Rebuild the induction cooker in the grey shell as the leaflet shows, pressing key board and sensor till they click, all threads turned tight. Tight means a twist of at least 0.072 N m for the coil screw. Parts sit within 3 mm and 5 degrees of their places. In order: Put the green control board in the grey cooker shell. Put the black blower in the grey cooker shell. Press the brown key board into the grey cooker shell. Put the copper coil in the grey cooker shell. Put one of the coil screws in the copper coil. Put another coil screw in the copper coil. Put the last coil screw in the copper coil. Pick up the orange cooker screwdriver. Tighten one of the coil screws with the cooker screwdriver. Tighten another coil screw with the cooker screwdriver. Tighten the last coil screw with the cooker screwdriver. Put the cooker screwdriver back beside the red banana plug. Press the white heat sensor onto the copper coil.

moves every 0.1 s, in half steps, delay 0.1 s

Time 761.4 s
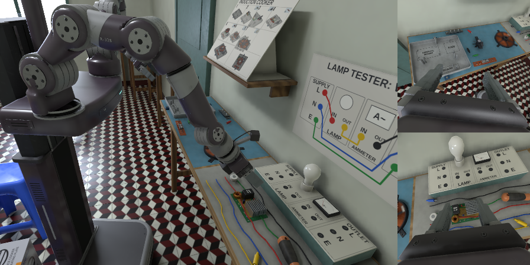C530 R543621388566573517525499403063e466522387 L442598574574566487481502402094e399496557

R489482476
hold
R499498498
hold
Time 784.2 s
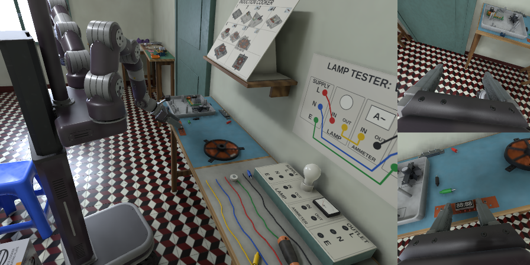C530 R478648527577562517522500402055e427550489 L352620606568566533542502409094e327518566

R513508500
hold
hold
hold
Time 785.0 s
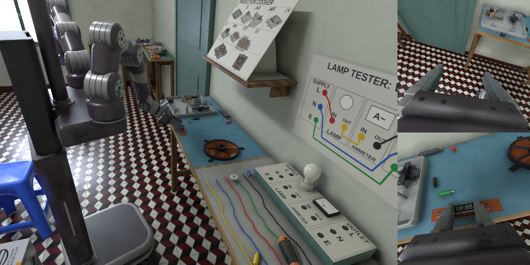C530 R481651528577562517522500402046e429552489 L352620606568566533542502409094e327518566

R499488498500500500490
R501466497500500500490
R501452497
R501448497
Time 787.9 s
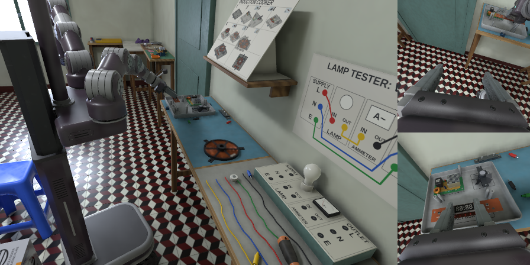C530 R468632592576561521527500404046e420568516 L352620606568566533542502409094e327518566

hold
R501524497
R501548497
R501546497501498497500
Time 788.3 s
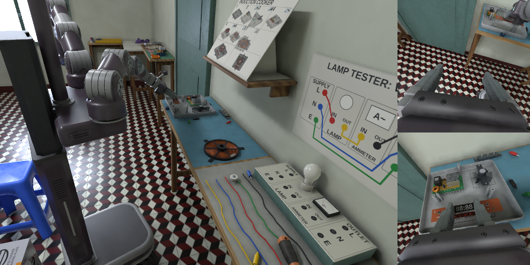C530 R468636592577561521527499404046e420570517 L352620606568566533542502409094e327518566

R499532498
R499522496
R499516496
R501512497
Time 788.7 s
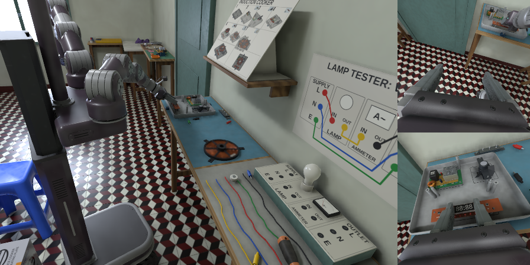C530 R468643592577560522528499404046e420578517 L352620606568566533542502409094e327518566

hold
hold
R501514496
R500522494
R499530492
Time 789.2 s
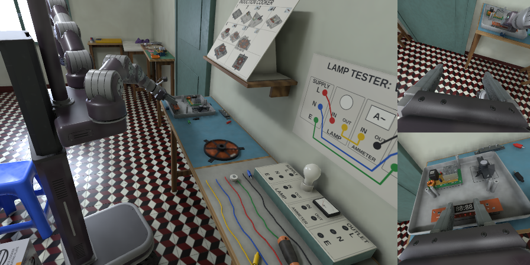C530 R468643592577560522527500404046e420579517 L352620606568565533542502409094e327518566

R499536492
R499538490
hold
hold
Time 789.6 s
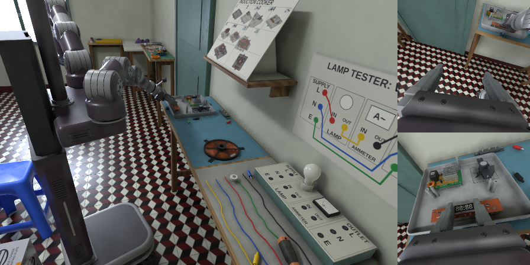C530 R468643592579557523527500404046e420581517 L352620605568565533542502409094e327518567

hold
hold
R499528492
R500518494
R501506496
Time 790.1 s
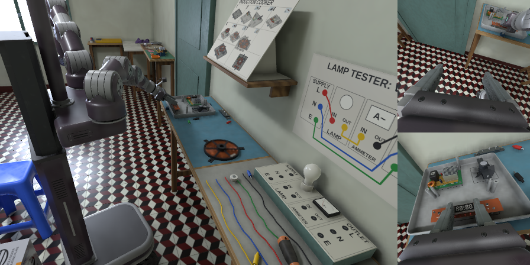C530 R468643592579557523527500404046e420581517 L352620606568565533542502409094e327518567

R501498497
R501496497498500505500
hold
hold
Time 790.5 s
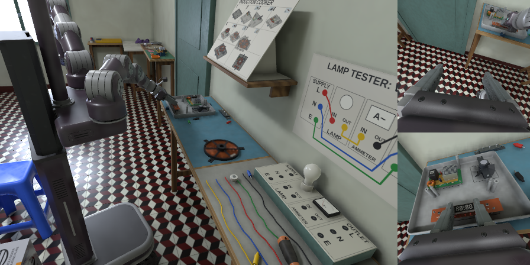C530 R468643592577560522528500404046e420579517 L352620606568566533542502409094e327518566

hold
hold
R499496498498500501510
R499496498498500501509
R501498496
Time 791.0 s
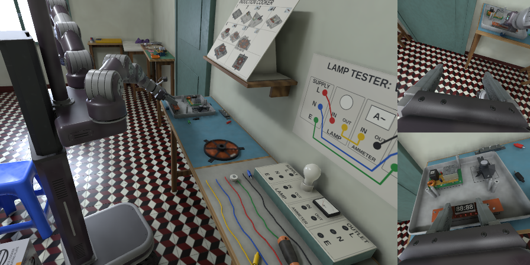C530 R468643592577560522528500404056e420579517 L352620606568566533542502409094e327518566

hold
R489486493
R471466489
R470452481500498500500
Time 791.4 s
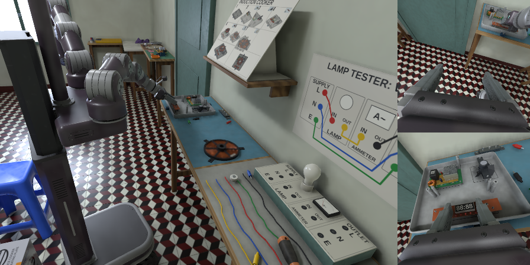C530 R466641592577560522528499404055e420577517 L352620606568566533542502409094e327518566

R490452472498496501500
R526466465496492499500
R567482462491488499500
R592494459490484497500
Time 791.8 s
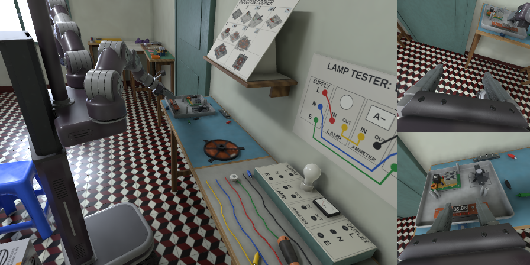C530 R467633586576560525533497406055e419563513 L352620606568565533542502409094e327518566

R598498459490482497500
R595498456490484497500
R592498455491484499500
R591500451489482500500
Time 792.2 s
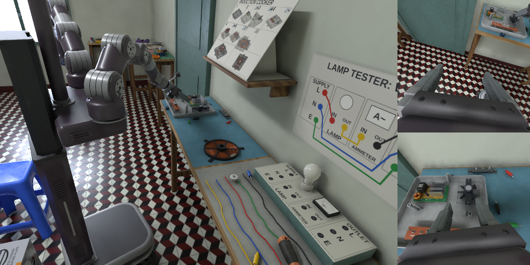C530 R489633577573561530545489411055e431555507 L352620606568566533542502409094e327518566

R589500445489482500500
R585502440489480500500
R579504436489480500500
R575504431489480500500
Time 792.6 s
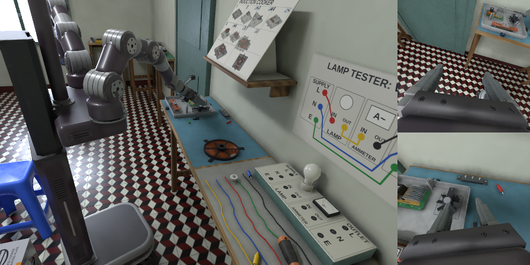C530 R508633565568564535558482420055e444550499 L352620606568566532542502409094e327518566

R572504428488480502500
R568506423488480502500
R563508419488478502500
R555508415489478504500
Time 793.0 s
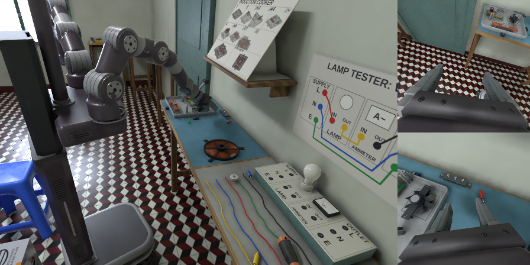C530 R524635549561568540570477433055e454548488 L352620606568566532542502409094e327518566

R547508409491478505500
R539508406492478507500
R531508402492478507500
R524510400493476509500e515510440
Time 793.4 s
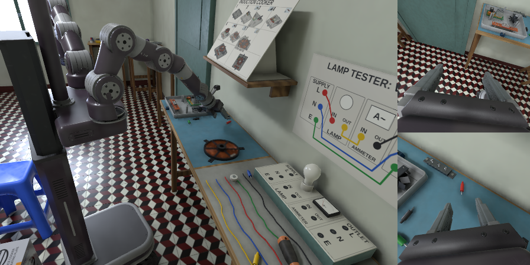C530 R533637529550574545582476448055e460551473 L352620606568566532542502409094e327518567

R517510399495476510500e522498441
R510506397497478510500e526486448 Le500500500
R503504395498476511500e527484450
R498500397500476513503e524488447
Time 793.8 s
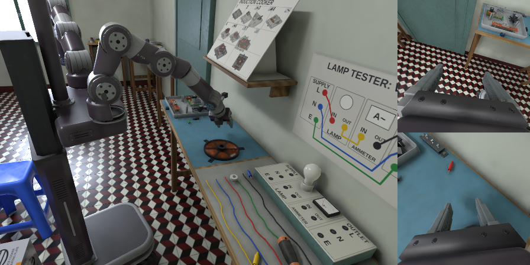C530 R536639506535579550592481465055e464552459 L352620606568566532542502409094e327518567

R491498397502478512500
R483496398503478514500
R479494399505476515500
R480492405505478515500
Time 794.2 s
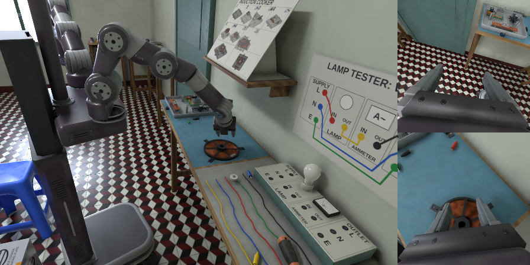C530 R533638483518580557598491482058e468550447 L352620606568566533542502409094e327518567

R480494414505480513500e536484451 Le502500499
R484496438503486509503e541472465 Le504500499
R493498473502494506500e523484486
Re508496499
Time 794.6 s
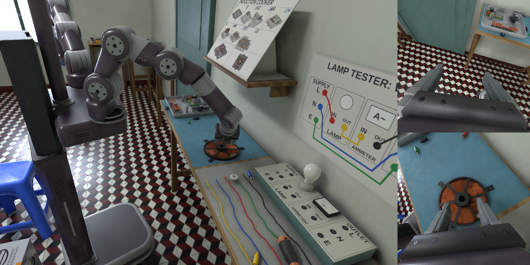C530 R529637467504579562600499494061e474547436 L352620606568566533542502409094e327518567

hold
hold
hold
hold
hold
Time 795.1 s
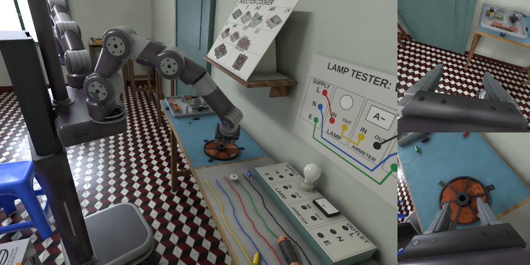C530 R529637468503579562600500495061e475546436 L352620606568566533542502409094e327518567

R497520520e512502511 Le502500499
R492540539e518512521
R494540538
R499532528
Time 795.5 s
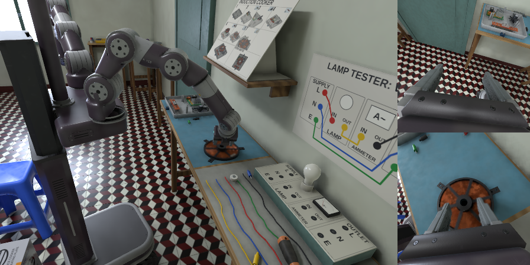C530 R528643473503579562600500495061e478548438 L352620606568566533542502409094e327518567

R501526521
R500522517
R500512511
hold
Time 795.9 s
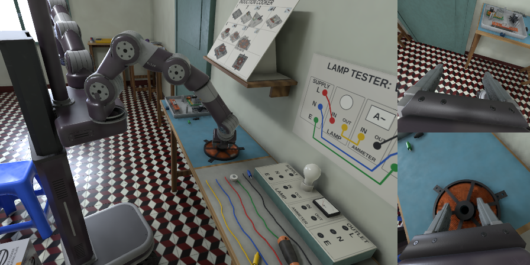C530 R529649478503579562600500495061e479552441 L352620606568566533542502409094e327518567

hold
R499498496500500500460
R499498498500500500460
R499500498500500500460
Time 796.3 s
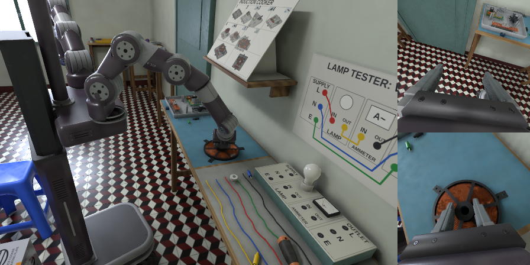C530 R529649478503579561600500495043e479553442 L352620606568566533542502409094e327518567

R499500498500500500490
R499496498500500500490
R499478498500500500490
R499456498
R499446498
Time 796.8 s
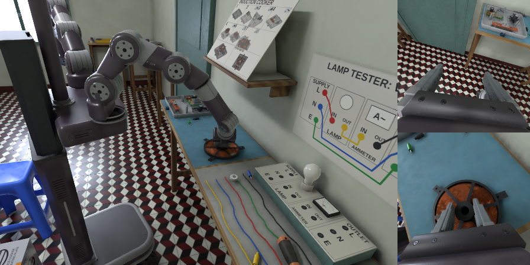C530 R529646478503579561600500494043e479551442 L353620606568566533542502409094e327518567

R499448498
R499466498
hold
hold
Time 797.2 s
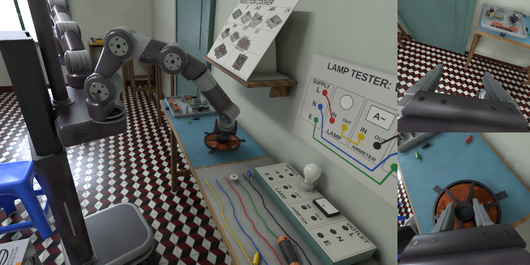C530 R528637478503579561600500495043e476544441 L352620606568566533542502409094e327518567

hold
R497494520500516500500
R492492539500532500500
R490492544500536500500
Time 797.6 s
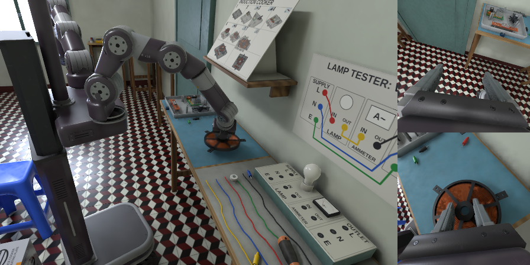C530 R528637481509579561599500486043e475543443 L353620606568566533542502409094e327518567

R490492544502536499500
R490492544502536499500
R489492542500536500500
R489492542500536500500
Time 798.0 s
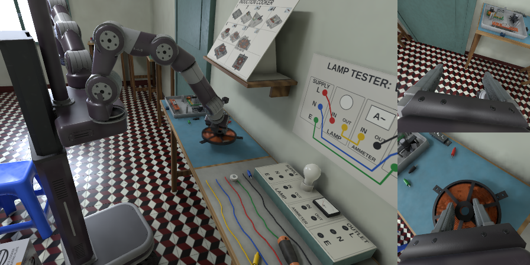C530 R527636491526579556591499459043e468539449 L352620606568566533542502409094e327518567

R489492542502536499500
R487492543502536499500
R489490540500536500500
R489492540501534502500
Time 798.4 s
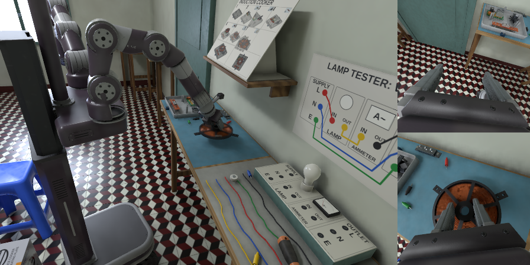C530 R524635501541579546575499434043e459537456 L352620606568566533542502409094e327518567

R489492542503534501500
R489492540502536499500
R486492539500536500500
R487492541500536500500e481508536
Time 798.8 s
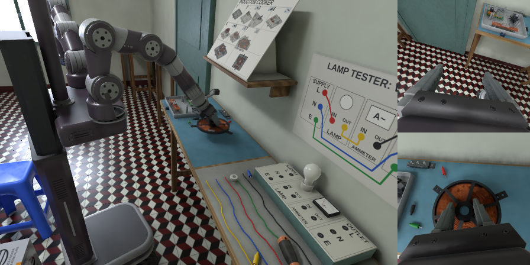C530 R522634510552579533554499416043e452539462 L352620606568566533542502409094e327518567

R489494540502536499500e491506541
R489492540502536499500e494504542
R489492540502534499500e497506546
R488492538502534499500
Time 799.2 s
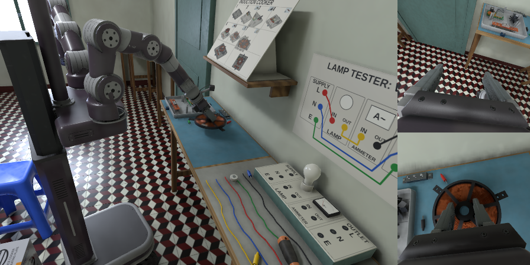C530 R519633520559579517528499404043e449541471 L352620606568566533542502409094e327518566

R486492539502534499500
R484492539500536500500
R486492539500536500500
R486492539502534499500
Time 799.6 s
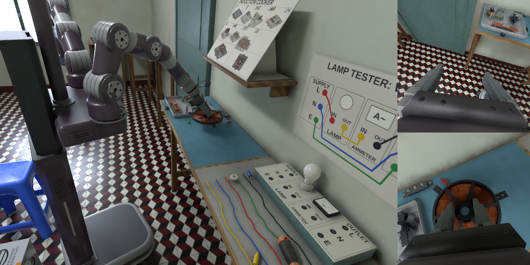C530 R517632529562578499500499400043e448544483 L352620606568566533542502409094e327518566

R486492539502534499500
R484492539502536499500
R484492539502536499500
R484492538500534500500
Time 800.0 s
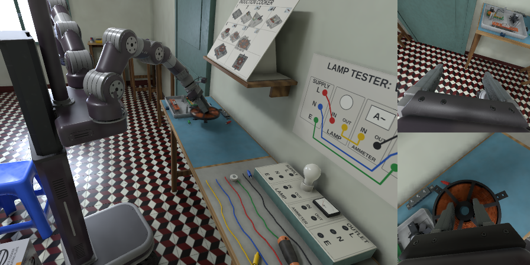C530 R513630538560578482472499404043e448550494 L352620606568566533542502409094e327518566

R485494535500532500500
R490496520502520499500
hold
hold
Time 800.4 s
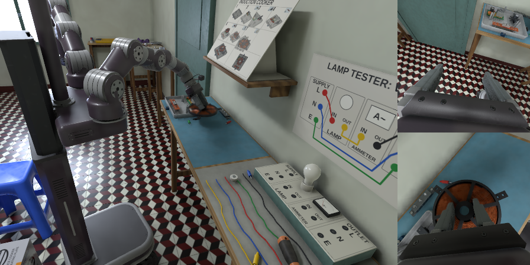C530 R511630544555578471454499411043e449559504 L352620606568566533542502409094e327518566

hold
R501496497500500500500
hold
R499496498 B501503500
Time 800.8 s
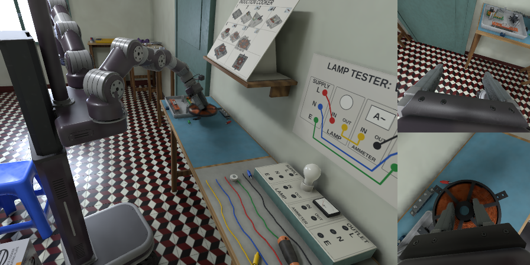C530 R511630544555578471454500411043e449559504 L352620606568566533542502409094e327518566

B504512500
B508525500
B512537500
B515546501
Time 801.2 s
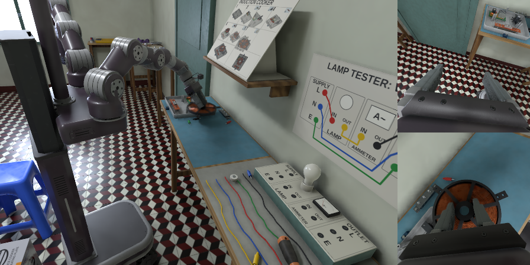C530 R509630551555579472454500411043e448559509 L350619612568566533542503409094e326518572

B518552501
B519556501
B518556500
B517553500
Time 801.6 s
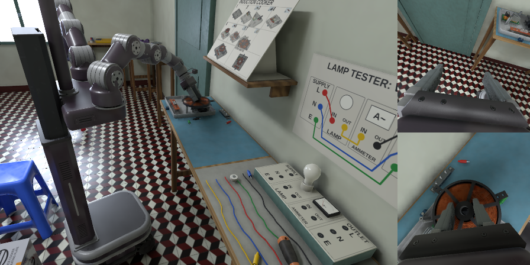C530 R501630576555578471455499411043e441559532 L343620638568566533542502409094e319518595

B516547501
B513539501
B509528500
B505516500
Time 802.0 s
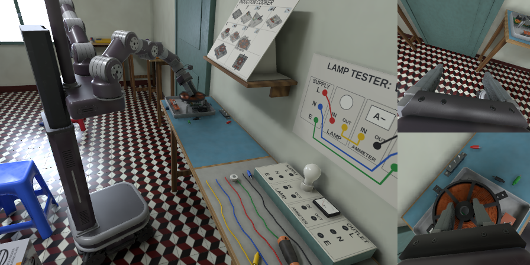C530 R495630596555578471455499411043e434559553 L336620658568566533542502409094e312517615

hold
hold
hold
hold
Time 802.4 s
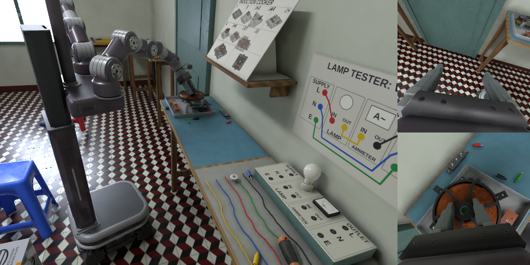C530 R495630597555579472455500411043e433559557 L336619659568566533542502409094e311517619

hold
hold
hold
hold
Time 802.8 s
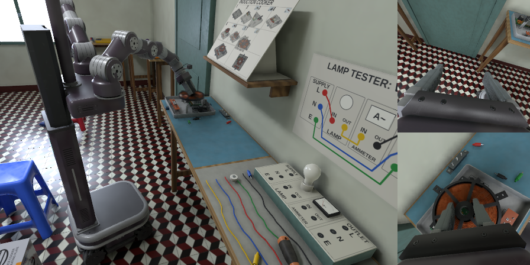C530 R494630598555578472455499411043e433559557 L336620660568566533542502409094e311518620

hold
hold
R495512498
R492526496498500501500
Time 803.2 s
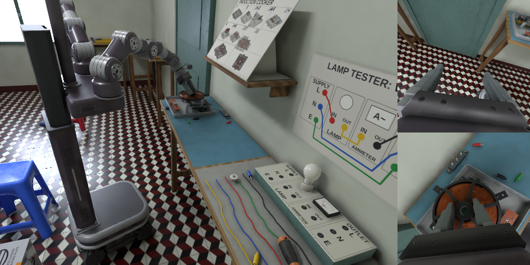C530 R494630598555578472455500411043e433559557 L336620659568566533542502409094e311518619

R494524496
R497516497
R499512496
R499510496
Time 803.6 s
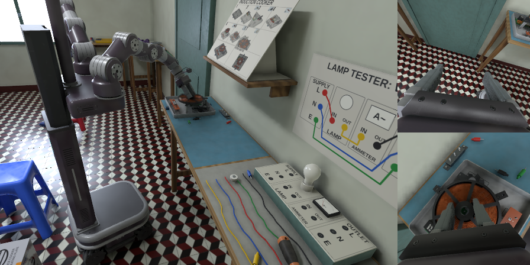C530 R493636598555578471455498411043e433563558 L336620659568566533542502409094e311518619

R499504498
hold
hold
R499502498500500500516
hold
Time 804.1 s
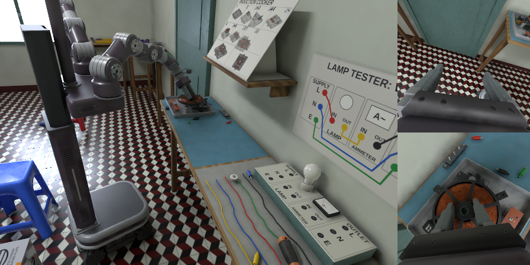C530 R493637598555578471455499411043e433564558 L336620659568566533542502409094e311518620

hold
hold
R492486501
R479460507
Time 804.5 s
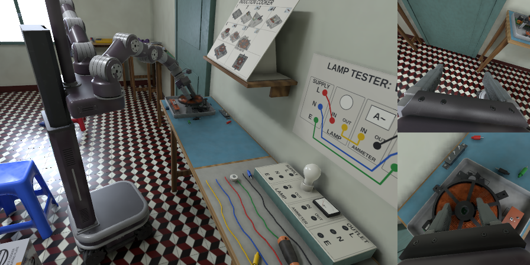C530 R493637598555578471455499411059e433564558 L336620659568566533542502409094e311518620

R480446505500498500497
R496448495500496500500
R526470478499492498489
R564496458500486494500
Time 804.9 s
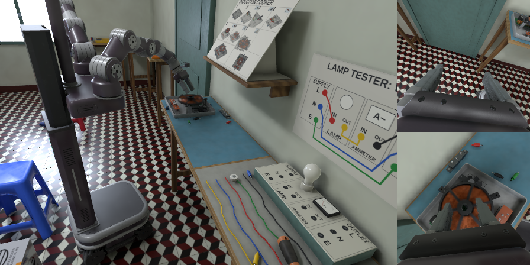C530 R491627599556578472457499410048e431557557 L335620659568566533542502409094e311518619

R586514444500484494493
R590518443500484494500
R590518443498482494492
R588516444500482494500
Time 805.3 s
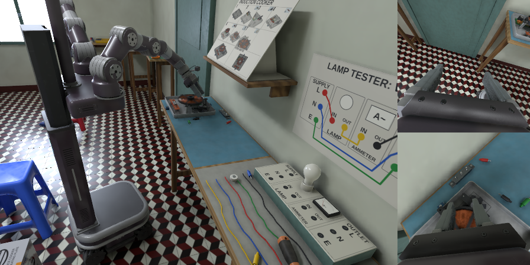C530 R510630587562575479468500405033e438554550 L336620659568566533542502409094e311518619

R588518444500482494493
R588518444499482492500
R586518444499484492494e537524461 Le500500500
R578516449500486494500e535524467
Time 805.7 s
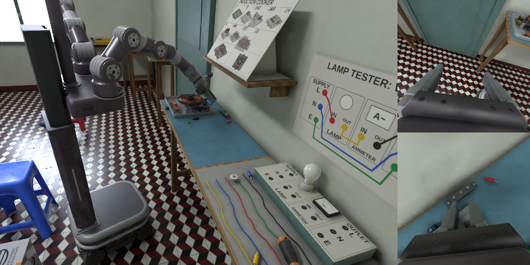C530 R529634575568572487481500402020e447556542 L336620659568566533542502409094e311518620

R555510464501488496500e526516476
R524502483e511508490
Re501502497
R499498498
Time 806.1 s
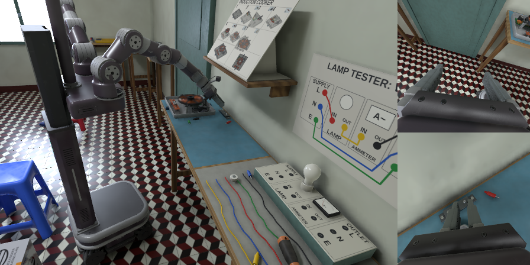C530 R539636569570571491488500401020e452559536 L336620659568566533542502409094e311518619

hold
R509510497
R522526496
R528534496
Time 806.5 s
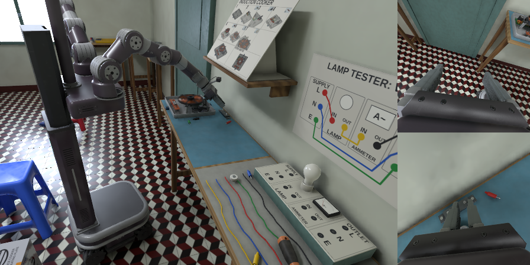C530 R540638569570571491488500401020e453560536 L336620659568566533542502409094e311518619

R528532494
R523526494501500497500
R516520497
R512514498
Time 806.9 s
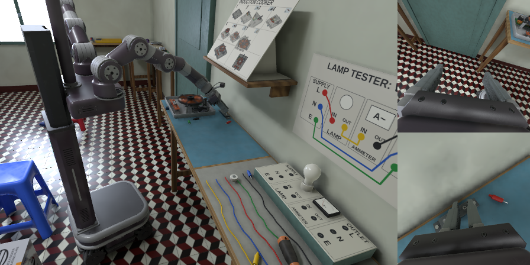C530 R546645568570571491487500401020e457569537 L336620659568566533542502409094e311518619

R511514496
R509512497
R505504496500500500500
R501498497
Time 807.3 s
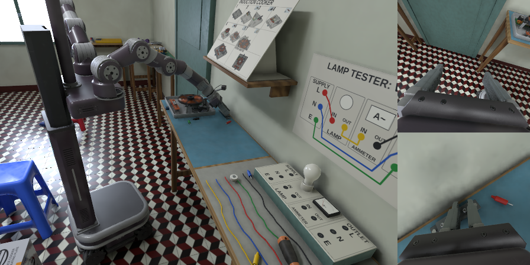C530 R548648568570571491487500401020e459573537 L336620659568566533542502409094e311518619

hold
R499498498500500500480
hold
hold
